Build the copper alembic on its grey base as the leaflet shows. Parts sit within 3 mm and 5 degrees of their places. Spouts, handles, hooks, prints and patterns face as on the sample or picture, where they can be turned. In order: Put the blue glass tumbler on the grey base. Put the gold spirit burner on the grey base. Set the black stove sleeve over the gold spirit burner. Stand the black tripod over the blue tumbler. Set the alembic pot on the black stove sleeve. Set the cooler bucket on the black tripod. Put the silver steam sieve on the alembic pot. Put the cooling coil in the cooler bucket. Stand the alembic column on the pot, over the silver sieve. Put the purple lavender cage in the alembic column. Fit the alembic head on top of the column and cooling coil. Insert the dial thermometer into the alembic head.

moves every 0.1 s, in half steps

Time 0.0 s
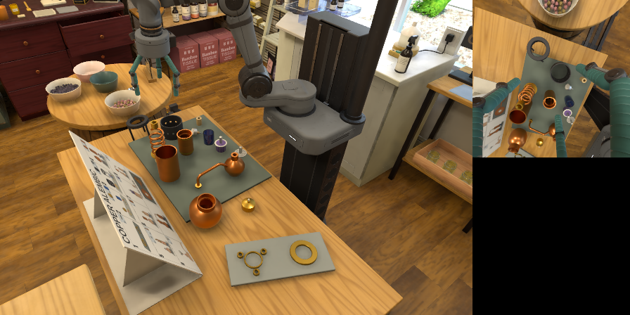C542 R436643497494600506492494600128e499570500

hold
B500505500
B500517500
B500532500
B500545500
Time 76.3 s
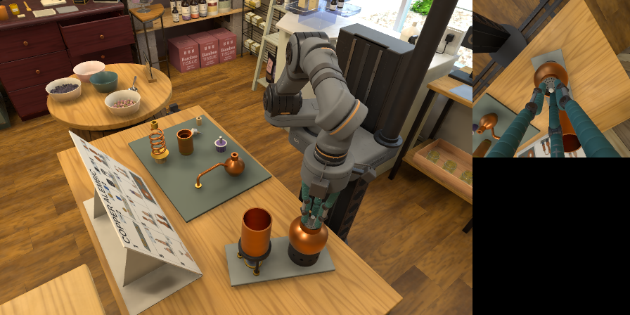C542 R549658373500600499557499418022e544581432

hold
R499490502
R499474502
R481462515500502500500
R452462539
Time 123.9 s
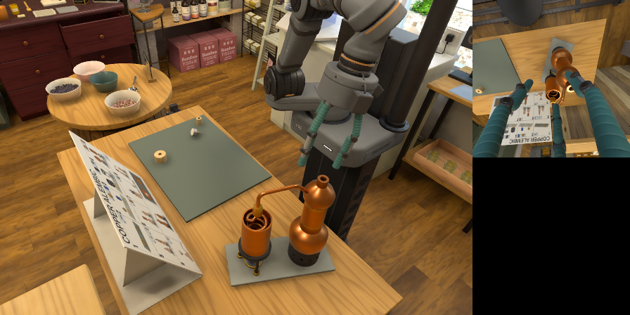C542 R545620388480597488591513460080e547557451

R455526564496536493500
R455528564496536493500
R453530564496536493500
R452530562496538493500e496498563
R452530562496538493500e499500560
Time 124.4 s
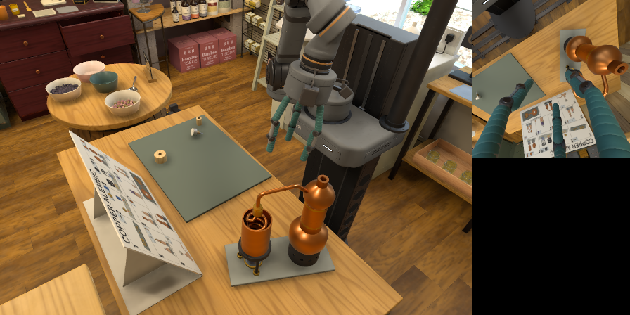C542 R533628405483598490572505431080e543555470

R453530564496536493500e500498556
R452532562496536493500
R452532560498536492500
R452532562498538494500
R452530562497538495500
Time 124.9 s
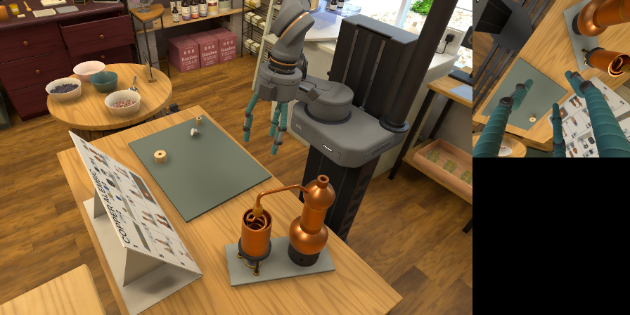C542 R520637422486599492544499410080e543554483

R450532563497536495500
R450532563498536494500
R450532563498538494500
R452532562498538494500
R452530562499536496500
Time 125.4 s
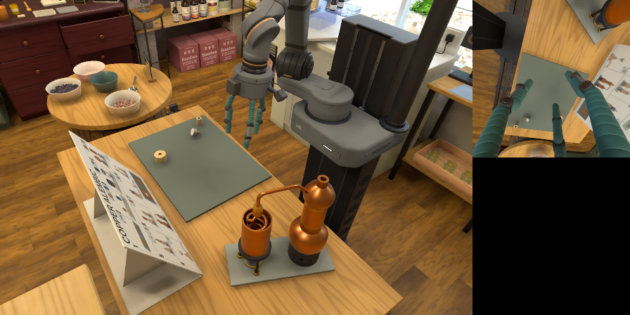C542 R507645439490599494510495401080e544554491

R452530562499536496500
R450532563499538496500
R450532563499538496500
R452532562499536496500
R452532562499536498500
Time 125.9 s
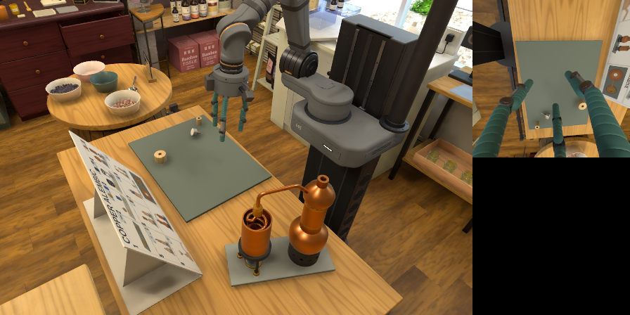C542 R494654457492600495475494403080e540555494

R452532562499538498500
R452530562501538496500
R450530563501538496500
R450532563501536498500e466524513
R450532563501536498500e467522515
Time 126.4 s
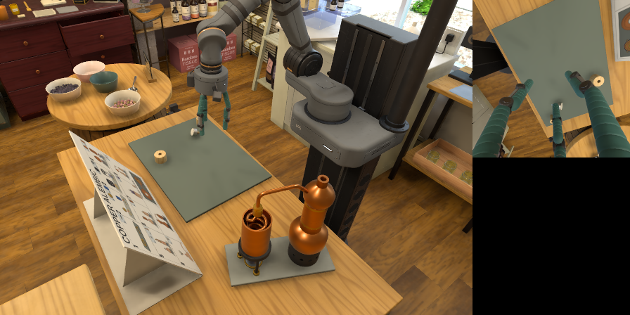C542 R481663474496600498443496418080e531559497

R453532564499538498500e458518515
R450534561500538500500e456516514
R450536561502536499500
R452536562503536497500
R452536562501538498500
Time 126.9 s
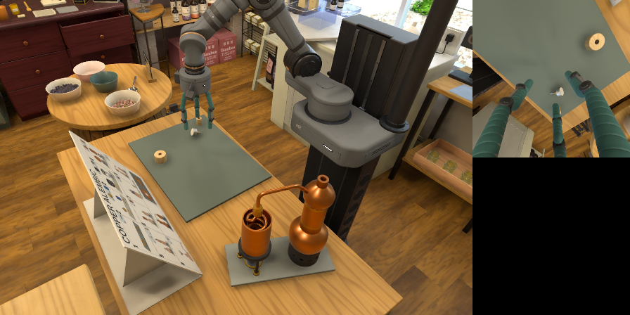C542 R468673491498600499418498443080e518565501

R453540558502536499500
R458540552502532499500
R469536539502524499500
R481530523502514501500
R490518511
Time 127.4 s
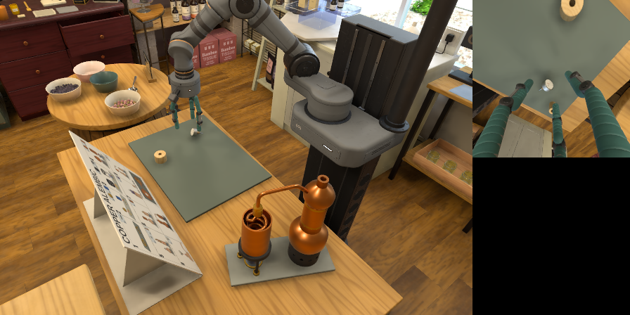C542 R459682502500600500407500463080e507573505

hold
hold
R501500498500500500500
hold
hold
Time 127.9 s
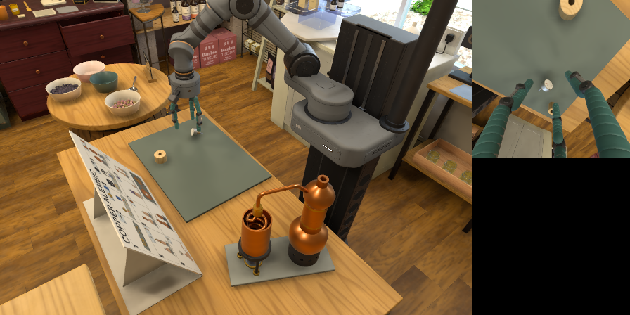C542 R459682502499600501407500463080e507574505

hold
R502512499500500500473
R502526499
R502536499498502499500
R500536500
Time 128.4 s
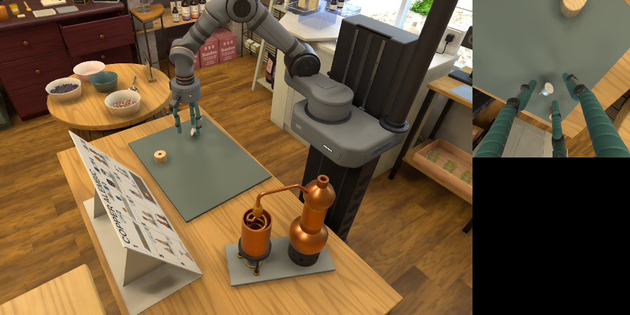C542 R460688501500600500407500464061e505576505

R500528500
R502520499
R500510500
hold
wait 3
R500500500500500500460
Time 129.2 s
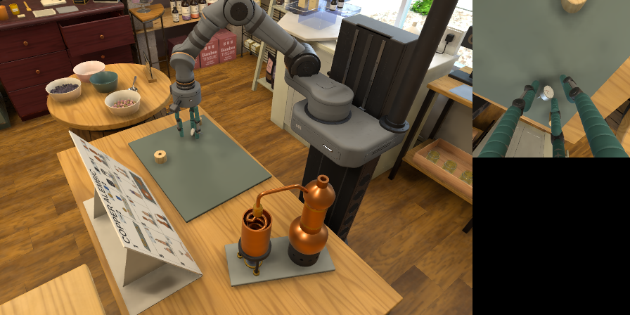C542 R460692501500600500407500464053e503578505

R500500500500500500460
R500500500500500500460
R500500500500500500460
R500500500500500500460
R500500500500500500462
